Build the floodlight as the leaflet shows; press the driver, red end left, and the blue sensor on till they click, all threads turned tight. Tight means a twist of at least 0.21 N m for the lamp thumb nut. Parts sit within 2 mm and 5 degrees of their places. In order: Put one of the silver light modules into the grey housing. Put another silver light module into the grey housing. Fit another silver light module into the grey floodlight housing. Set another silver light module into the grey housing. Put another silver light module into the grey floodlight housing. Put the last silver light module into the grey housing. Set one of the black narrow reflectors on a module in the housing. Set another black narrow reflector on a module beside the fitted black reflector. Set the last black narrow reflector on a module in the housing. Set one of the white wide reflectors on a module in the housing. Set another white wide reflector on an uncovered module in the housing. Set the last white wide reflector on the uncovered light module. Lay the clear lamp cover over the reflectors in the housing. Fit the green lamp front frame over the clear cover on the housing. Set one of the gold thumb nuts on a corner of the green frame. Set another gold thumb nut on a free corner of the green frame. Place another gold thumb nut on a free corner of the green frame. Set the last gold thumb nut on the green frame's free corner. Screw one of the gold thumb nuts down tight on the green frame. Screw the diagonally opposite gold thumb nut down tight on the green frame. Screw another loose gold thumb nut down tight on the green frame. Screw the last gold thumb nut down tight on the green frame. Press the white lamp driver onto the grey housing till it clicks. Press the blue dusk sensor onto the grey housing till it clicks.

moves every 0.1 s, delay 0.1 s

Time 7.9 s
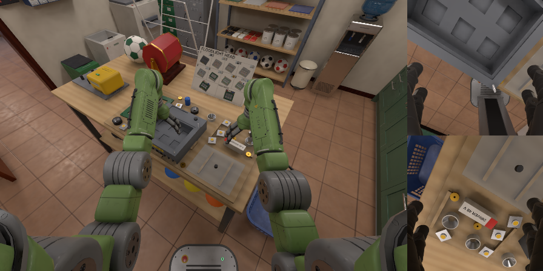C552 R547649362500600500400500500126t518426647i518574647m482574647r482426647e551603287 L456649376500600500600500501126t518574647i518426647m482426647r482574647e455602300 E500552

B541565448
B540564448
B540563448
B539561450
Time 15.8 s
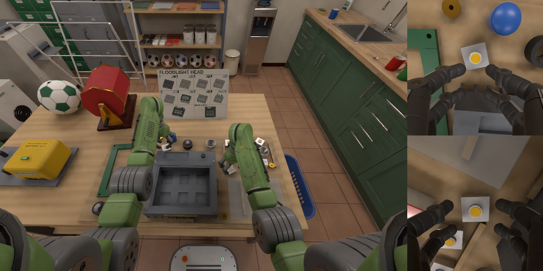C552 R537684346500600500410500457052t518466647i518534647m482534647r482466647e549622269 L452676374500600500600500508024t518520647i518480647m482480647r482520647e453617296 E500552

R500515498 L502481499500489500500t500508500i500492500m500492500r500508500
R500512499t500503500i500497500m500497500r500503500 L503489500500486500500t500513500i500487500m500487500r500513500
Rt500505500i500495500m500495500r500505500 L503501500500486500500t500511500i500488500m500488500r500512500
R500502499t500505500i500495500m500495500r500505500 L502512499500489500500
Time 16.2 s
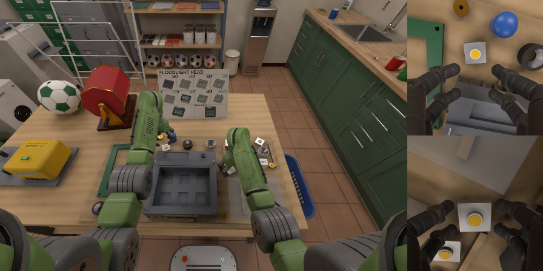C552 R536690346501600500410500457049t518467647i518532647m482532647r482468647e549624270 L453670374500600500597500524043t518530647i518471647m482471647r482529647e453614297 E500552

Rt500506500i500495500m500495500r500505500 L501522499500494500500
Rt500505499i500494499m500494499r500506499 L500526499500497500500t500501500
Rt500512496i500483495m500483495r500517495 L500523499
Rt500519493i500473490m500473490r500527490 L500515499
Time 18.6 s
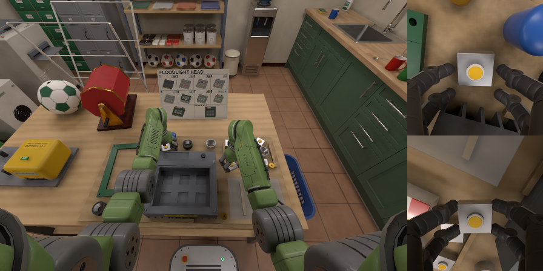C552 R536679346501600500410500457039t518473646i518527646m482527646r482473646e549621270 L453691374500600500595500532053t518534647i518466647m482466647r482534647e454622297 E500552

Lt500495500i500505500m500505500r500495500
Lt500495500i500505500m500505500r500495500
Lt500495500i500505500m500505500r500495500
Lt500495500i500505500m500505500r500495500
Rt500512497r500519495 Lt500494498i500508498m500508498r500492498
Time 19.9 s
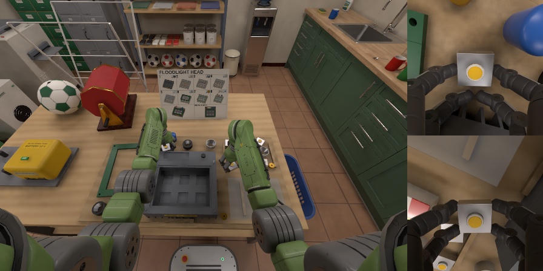C552 R536679346501600500410500457039t518473646i518527646m482527646r482473646e549621270 L453691374500600500595500532039t518527647i518472646m482490643r482510643e454622297 E500552

L500498499t500494499i500508499m500492502r500508502
L500492499t500495499i500507499m500493502r500507502
L500483499t500496499i500506499m500495501r500505501
L500469499i500506499m500496501r500504501
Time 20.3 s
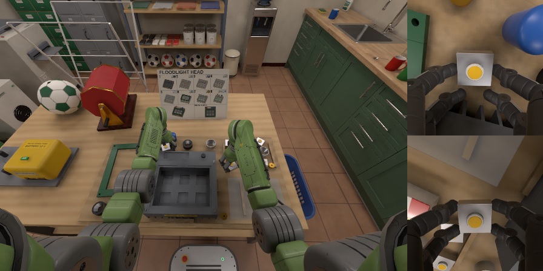C552 R536679346501600500410500457039t518473646i518527646m482527646r482473646e549621269 L453689374500600500595500532040t518527647i518471647m482480646r482520646e454622296 E500552

L501458498t500497499i500505499
L503454494500501500500t500496499i500507499m500499500r500501500
L506456488500502500500t500494499i500509498m500502499r500498499
L513467476499504500500t500492498i500511497m500505498r500495498
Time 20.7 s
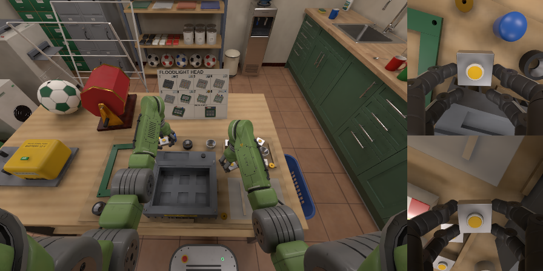C552 R536679346501600500410500457039t518473646i518527646m482527646r482473646e549621270 L454673373500600501595500532040t518528647i518471647m482477646r482523646e454618295 E500552

L519478465499507500500i500511497
L523488457499508500500t500493498
L526492453499509500500i500510497m500500501r500500501
L527496451498510500500i500509498m500499501r500501501
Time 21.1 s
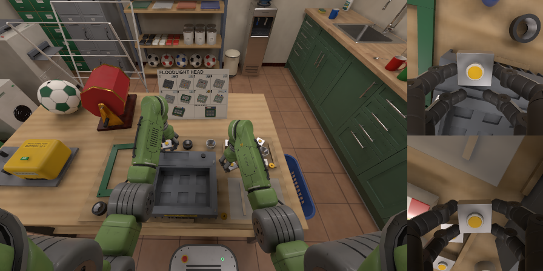C552 R536679346500600500410500457039t518473646i518527646m482527646r482473646e549621270 L462664359500600502597499523039t518527647i518472647m482482644r482518644e456618284 E500552

L527498451498510500500t500494499m500498501r500502501
L527500451499509500500i500508498
L526503452499509500500t500495499i500507499m500498501r500502501
L524510456499508500500t500496499i500506499m500497501r500503501
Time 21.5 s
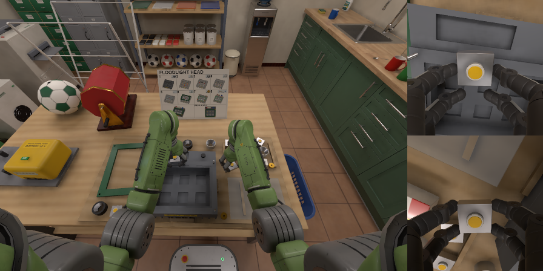C552 R536679346500600500410500457039t518473646i518527646m482527646r482473646e549621270 L473663339500600502600500509040t518527647i518472647m482480645r482520645e458620267 E500552

L521518461498507500500i500505499
L515527472498505500500m500497500r500503500
L508531483499504500500
L504527492i500506499m500500499r500500499
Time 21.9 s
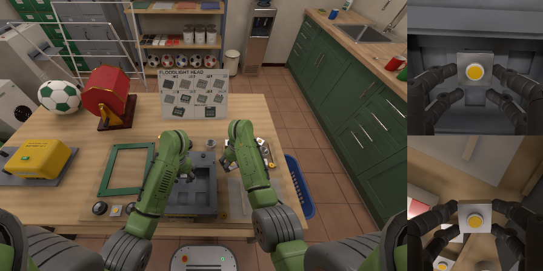C552 R536679346501600500410500457039t518473646i518527646m482527646r482473646e549621271 L481672326500600500600500500040t518527647i518471647m482477646r482523646e457624255 E500552

L501518497t500494498i500510498m500504499r500496499
L500508499t500492498i500512497m500506499r500494499
Lt500491498i500514497m500507499r500493499
L500500498i500513497m500504499r500496499
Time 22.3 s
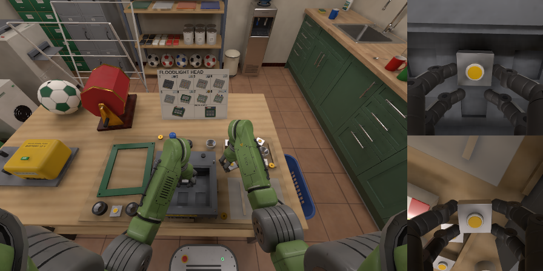C552 R536679346501600500410500457039t518473646i518527646m482527646r482473646e549621270 L481679324500600500600500499039t518527647i518472647m482481645r482519645e457628252 E500552

Lt500493499i500510498m500500499r500500499
Lt500495499i500508498m500496501r500504501
L500501499t500496499i500506499m500495502r500505502
L500504498500499500500m500495502r500505502
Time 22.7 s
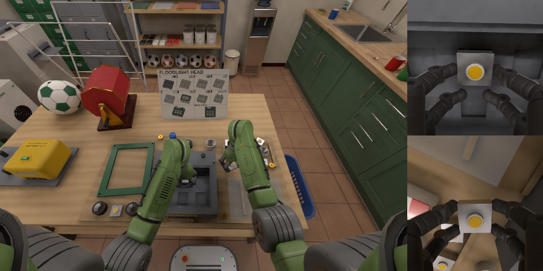C552 R536679346501600500410500457039t518473646i518527646m482527646r482473646e549621270 L481679324500600500600500499040t518527647i518472647m482481645r482519645e457628252 E500552

L500505498t500496499i500505499
L500505499m500497500r500503500
Lt500497499i500504499
hold
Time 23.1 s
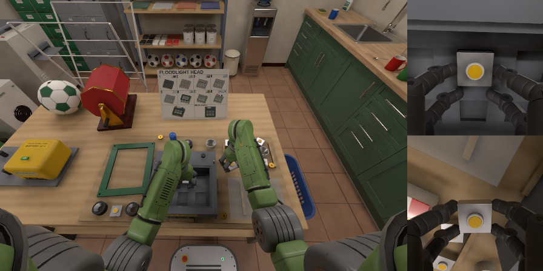C552 R536679346501600500410500457039t518473646i518527646m482527646r482473646e549621270 L481681324500600500600500500040t518528647i518471647m482477646r482523646e457629252 E500552

Lt500494498i500508498m500503499r500497499
Lt500491498i500513497m500508498r500492498
Lt500488497i500517496m500511497r500489497
L500498499t500489497i500516496
L500495499t500491498i500514497m500502500r500498500
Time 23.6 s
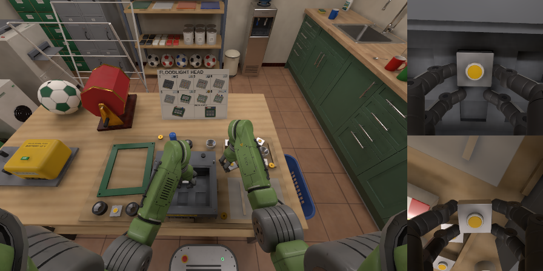C552 R536679346501600500410500457039t518473646i518527646m482527646r482473646e549621270 L481681324500600500600500500039t518527647i518471647m482483644r482517644e457629252 E500552

L500493499t500493498i500511497m500496501r500504501
L500493499t500495499i500509499m500494502r500506502
Lt500496499i500507499m500494502r500506502
Li500506499m500495501r500505501
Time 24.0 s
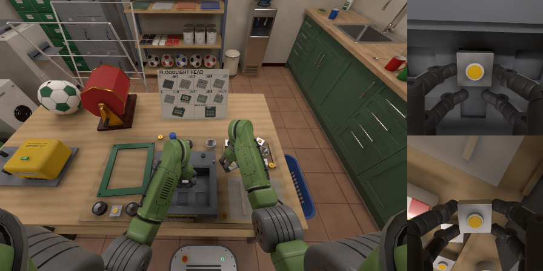C552 R536679346501600500410500457039t518473646i518527646m482527646r482473646e549621270 L481679324500600500600500500040t518527647i518471647m482483645r482517645e457629252 E500552

Lm500496501r500504501
Lt500497499
L500499499501500500500t500495499i500508498m500501500r500499500
L500501499504500500500t500493499i500510498m500503499r500497499
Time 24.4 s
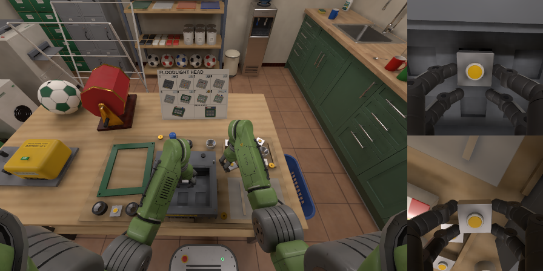C552 R536679346501600500410500457039t518473646i518527646m482527646r482473646e549621270 L481679324500600500600500500040t518528647i518471647m482477646r482523646e457628252 E500552

L500503499506500500500t500492498i500511497m500505498r500495498
L500504498505500500500m500503499r500497499
L500505498t500494498i500509498m500499500r500501500
L500504499t500495499i500508499
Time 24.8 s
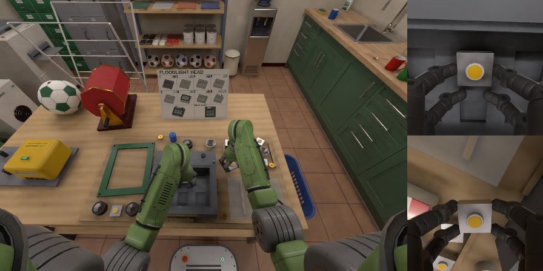C552 R536679346501600500410500457039t518473646i518527646m482527646r482473646e549621270 L481680324500600506600500500039t518527647i518472647m482481645r482519645e456630249 E500552

L500501500501500500500i500507499m500497501r500503501
Li500508498m500499500r500501500
Li500509498
L500500499t500496499i500507498
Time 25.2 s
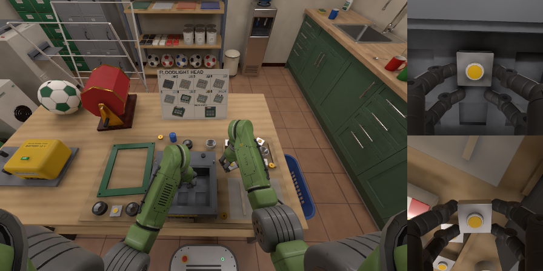C552 R536679346501600500410500457039t518473646i518527646m482527646r482473646e549621270 L481681324500600507600500500040t518527647i518471647m482480645r482520645e456631248 E500552

Lt500499500i500502500
Lt500501500i500499500
Lt500501500i500499500m500498500r500502500
Lt500502500i500498500
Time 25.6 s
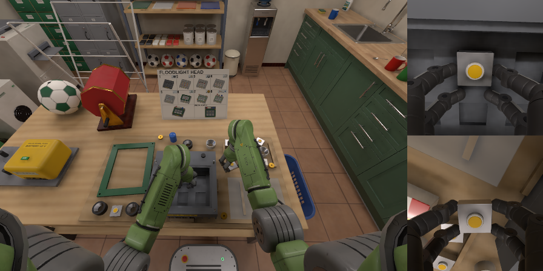C552 R536679346501600500410500457039t518473646i518527646m482527646r482473646e549621270 L481681324500600507600500500042t518529647i518470647m482480645r482520645e456631248 E500552

Lt500502500i500497500m500496501r500504501
Lt500505500i500494500m500492501r500508501
Lt500510499i500489499m500483501r500517501
Lt500508499i500493499m500480501r500520501
Lm500482501r500519501
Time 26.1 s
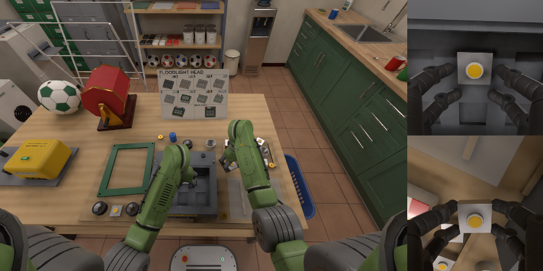C552 R536679346501600500410500457039t518473646i518527646m482527646r482473646e549621270 L481681325500600507600500500055t518535647i518464647m482472645r482528645e456631248 E500552

Lt500501500m500486501r500514501
hold
Li500501500m500495500
Lm500498500r500501500
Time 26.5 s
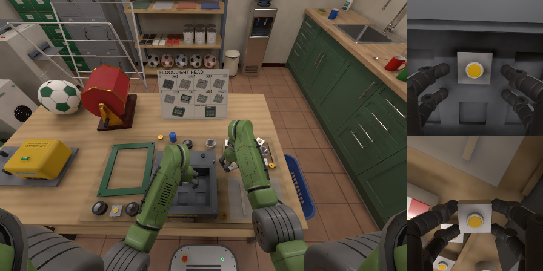C552 R536679346501600500410500457039t518473646i518527646m482527646r482473646e549621270 L481681325500600507600500500063t518539646i518460646m482456646r482545646e456631249 E500552

R500498499 Lm500501500r500499500
R499492499 L500501499500500500500m500502500r500498500
R497485498500498500500 Lm500504500r500496500
R493476495500494500500 Lm500505500r500495500
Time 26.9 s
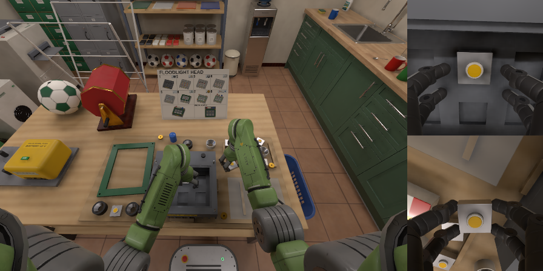C552 R536678346500600500410500457039t518473646i518527646m482527646r482473646e549620270 L481681325500600507600500500062t518539647i518461646m482454646r482546646e456631249 E500552

R488470492500490500500 Lm500506500r500494500
R484471490500486500500 L499500498m500506501r500494501
R480476488500482500500 L499498498m500506501r500495501
R478482487499481500500 L498493500499500500500m500505501r500496500
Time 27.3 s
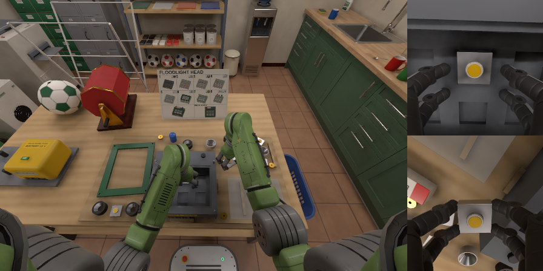C552 R532667344500600500416501445039t518473646i518527646m482527646r482473646e548616269 L481681324500600507600500500062t518539647i518461646m482458646r482541646e456631249 E500552

R478486487499481500500 L495487502498499500500m500502500r500498500
R478489487499481501500 L487479505497496500500r500500499
R479490487500481501500 L477475509496493500500m500499500r500501500
R479494486500481500500 L466475513496491500500
